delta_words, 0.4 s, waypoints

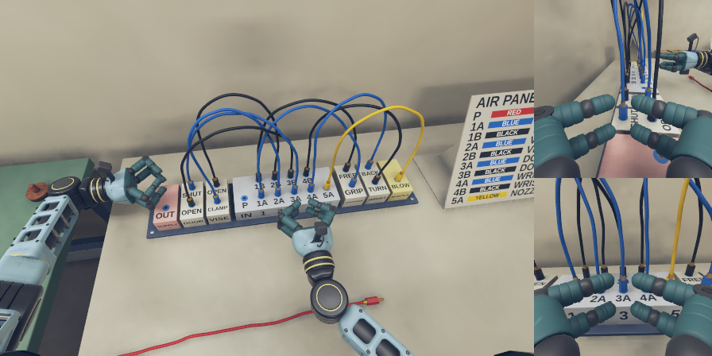R 82 533 314, -14 5 99, 99 2 14, 16, tips 19 -16 109, 19 16 109, -19 16 109, -19 -16 109. L -247 533 376, 97 3 23, 23 2 -97, 15, tips 19 15 109, 19 -16 109, -19 -16 109, -19 16 109. Base. Head 0 54. Camera 643, 0 81 58, 100 0 0

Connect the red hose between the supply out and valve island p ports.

R down 1 away 1 tipaway 0 close 1t500500500i500500500m500500500r500500500 L down 1 away 2 open 1t500501500i500500500m500500500r500500500 B491499503
